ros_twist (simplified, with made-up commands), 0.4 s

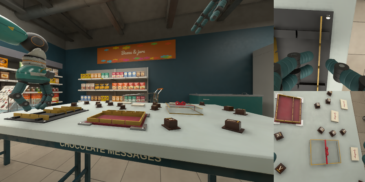R 596 -89 369, 21 58 -79, 93 13 34, 126, tips 0 -75 146, 12 74 147, -12 74 147. L 365 510 53, 0 0 -100, -99 -14 0, 18, tips 0 18 145, 12 -17 147, -12 -17 147. Base. Head 20 0. Camera 177 31 109, 94 35 0, 35 -94 0

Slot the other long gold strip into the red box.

right_twist: {linear: {x: 0.000, y: 0.000, z: 0.000}, angular: {x: 0.00, y: 0.00, z: 0.00}}
right_gripper: {position: 0.126}
right_thumb: {thumb_x: 0.000, thumb_y: 0.000, thumb_z: 0.000}
right_index: {index_x: 0.000, index_y: 0.000, index_z: 0.000}
right_middle: {middle_x: 0.000, middle_y: 0.000, middle_z: 0.000}
left_twist: {linear: {x: 0.002, y: -0.001, z: -0.028}, angular: {x: 0.00, y: 0.00, z: 0.00}}
left_gripper: {position: 0.017}
left_thumb: {thumb_x: 0.000, thumb_y: 0.000, thumb_z: 0.000}
left_index: {index_x: 0.000, index_y: 0.000, index_z: 0.000}
left_middle: {middle_x: 0.000, middle_y: 0.000, middle_z: 0.000}
cmd_vel: {linear: {x: 0.000, y: 0.000}, angular: {z: 0.000}}
head: {pan: 0.00, tilt: 0.00}
